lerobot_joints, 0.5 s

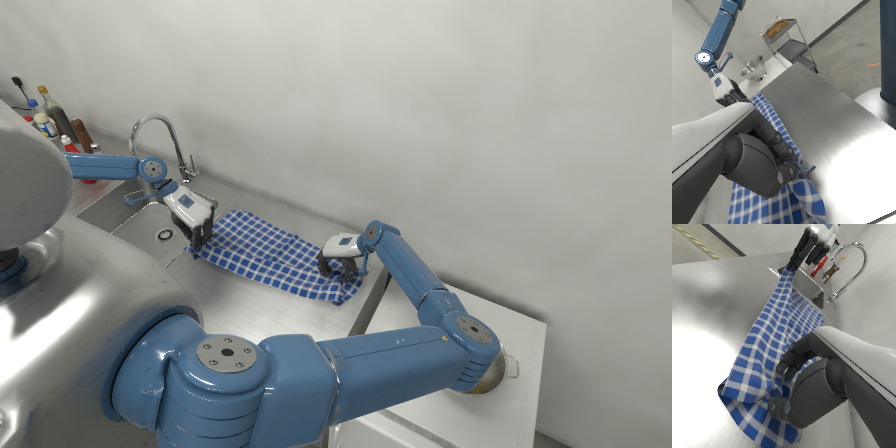R joints 56 40 -80 84 98 -51 -61, 693 -127 105, 1 2 -100, 0 100 2, 46, tips 22 33 177, 34 100 178, 9 100 178, -14 57 94, -31 55 84. L joints 55 70 -81 108 107 -51 -68, 545 323 179, 0 -1 -100, 0 100 -1, 0, tips 23 -50 175, 34 -66 177, 8 -63 174, -14 -61 79, -31 -60 72. Torso joints 636. Camera -10 -437 1149, 63 29 -72, 45 -89 3
{"right_j1.pos": 55.8, "right_j2.pos": 39.8, "right_j3.pos": -79.8, "right_j4.pos": 83.8, "right_j5.pos": 98.4, "right_j6.pos": -51.0, "right_j7.pos": -61.0, "right_grip.pos": 34, "right_thumb_x.pos": 21.6, "right_thumb_y.pos": 32.9, "right_thumb_z.pos": 176.9, "right_index_x.pos": 33.9, "right_index_y.pos": 100.0, "right_index_z.pos": 178.1, "right_middle_x.pos": 8.8, "right_middle_y.pos": 99.8, "right_middle_z.pos": 177.9, "right_ring_x.pos": -13.8, "right_ring_y.pos": 57.4, "right_ring_z.pos": 93.8, "right_little_x.pos": -30.5, "right_little_y.pos": 55.3, "right_little_z.pos": 84.4, "left_j1.pos": 54.6, "left_j2.pos": 70.3, "left_j3.pos": -80.7, "left_j4.pos": 108.1, "left_j5.pos": 107.3, "left_j6.pos": -50.9, "left_j7.pos": -68.4, "left_grip.pos": 0, "left_thumb_x.pos": 23.4, "left_thumb_y.pos": -49.7, "left_thumb_z.pos": 174.9, "left_index_x.pos": 34.4, "left_index_y.pos": -66.4, "left_index_z.pos": 176.9, "left_middle_x.pos": 7.6, "left_middle_y.pos": -63.1, "left_middle_z.pos": 174.5, "left_ring_x.pos": -14.1, "left_ring_y.pos": -60.8, "left_ring_z.pos": 79.4, "left_little_x.pos": -31.2, "left_little_y.pos": -59.8, "left_little_z.pos": 72.3, "t1.pos": 636.4}

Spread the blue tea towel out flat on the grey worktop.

{"right_j1.pos": 56.8, "right_j2.pos": 40.7, "right_j3.pos": -79.4, "right_j4.pos": 85.8, "right_j5.pos": 98.1, "right_j6.pos": -52.0, "right_j7.pos": -59.1, "right_grip.pos": 34, "right_thumb_x.pos": 21.7, "right_thumb_y.pos": 32.7, "right_thumb_z.pos": 176.8, "right_index_x.pos": 33.9, "right_index_y.pos": 100.2, "right_index_z.pos": 178.1, "right_middle_x.pos": 8.7, "right_middle_y.pos": 100.0, "right_middle_z.pos": 177.9, "right_ring_x.pos": -13.8, "right_ring_y.pos": 57.5, "right_ring_z.pos": 94.0, "right_little_x.pos": -30.0, "right_little_y.pos": 55.3, "right_little_z.pos": 83.8, "left_j1.pos": 54.6, "left_j2.pos": 70.3, "left_j3.pos": -80.7, "left_j4.pos": 108.1, "left_j5.pos": 107.2, "left_j6.pos": -50.9, "left_j7.pos": -68.4, "left_grip.pos": 0, "left_thumb_x.pos": 25.1, "left_thumb_y.pos": -75.9, "left_thumb_z.pos": 164.7, "left_index_x.pos": 29.0, "left_index_y.pos": -53.5, "left_index_z.pos": 171.4, "left_middle_x.pos": 6.7, "left_middle_y.pos": -54.0, "left_middle_z.pos": 168.7, "left_ring_x.pos": -14.3, "left_ring_y.pos": -61.1, "left_ring_z.pos": 79.1, "left_little_x.pos": -30.2, "left_little_y.pos": -59.0, "left_little_z.pos": 72.2, "t1.pos": 636.4}
